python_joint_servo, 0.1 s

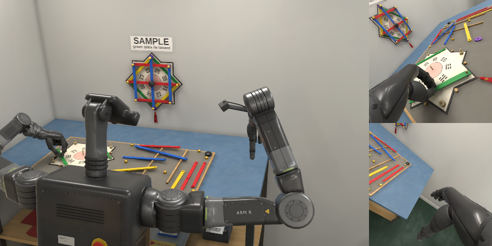R joints 104 80 -29 112 -86 115 -150, 365 -412 277, 0 0 -100, 100 0 0, 96, tips 15 -12 123, 21 106 124, 4 106 125, -13 107 122, -28 104 102. L joints 102 71 -85 63 130 -69 -55, 574 470 43, 4 -21 -98, -74 65 -17, 0, tips 15 -41 123, 23 -51 124, 6 -56 125, -10 -43 56, -22 -42 51. Torso joints 138. Base. Camera -782 -524 853, 88 26 -39, 28 -96 -3
right.servo_j([1.817, 1.403, -0.504, 1.958, -1.496, 2.013, -2.624])
right.gripper.move(0.096)
right.move_thumb(0.015, -0.012, 0.123)
right.move_index(0.021, 0.106, 0.124)
right.move_middle(0.004, 0.106, 0.125)
right.move_ring(-0.013, 0.107, 0.122)
right.move_little(-0.028, 0.104, 0.102)
left.servo_j([1.779, 1.245, -1.485, 1.103, 2.269, -1.197, -0.955])
left.gripper.move(0.000)
left.move_thumb(0.015, -0.041, 0.123)
left.move_index(0.023, -0.051, 0.124)
left.move_middle(0.006, -0.056, 0.125)
left.move_ring(-0.010, -0.043, 0.056)
left.move_little(-0.022, -0.042, 0.051)
torso.move(0.138)
base.move(0.000, 0.000, 0.000)

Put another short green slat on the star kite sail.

left.servo_j([1.761, 1.247, -1.485, 1.108, 2.275, -1.183, -0.965])
left.move_thumb(0.016, -0.048, 0.120)
left.move_index(0.022, -0.049, 0.123)
left.move_middle(0.006, -0.051, 0.124)
left.move_ring(-0.010, -0.042, 0.056)
left.move_little(-0.021, -0.042, 0.051)
